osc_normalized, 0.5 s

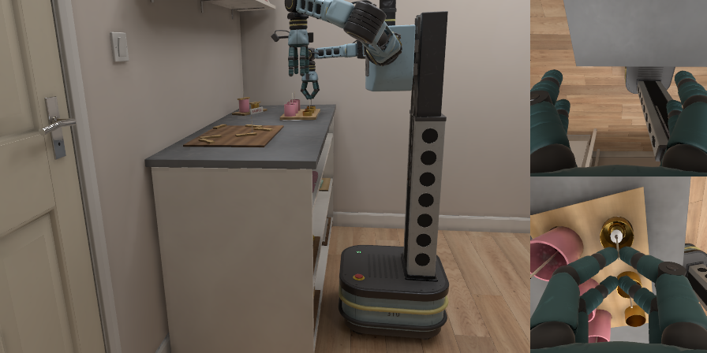R 406 -606 916, 0 0 -100, -98 20 0, 0, tips 18 -8 131, 19 8 131, -19 7 131, -19 -8 131. L 350 289 1095, 0 0 -100, 0 -100 0, 112, tips 19 66 131, 19 -66 131, -19 -66 131, -19 66 131. Base. Camera 151 1846 1171, 20 -94 -27, -98 -20 -4

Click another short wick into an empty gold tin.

[0.000, -0.001, -0.059, 0.000, 0.000, 0.000, 1.00, 0.000, 0.000, 0.000, 0.000, 0.000, 0.000, 0.000, 0.000, 0.000, 0.000, 0.000, 0.000, 0.000, 0.000, 0.000, 0.000, 0.000, 0.000, -1.00, 0.000, 0.000, 0.000, 0.000, 0.000, 0.000, 0.000, 0.000, 0.000, 0.000, 0.000, 0.000, 0.000, 0.000, 0.000]
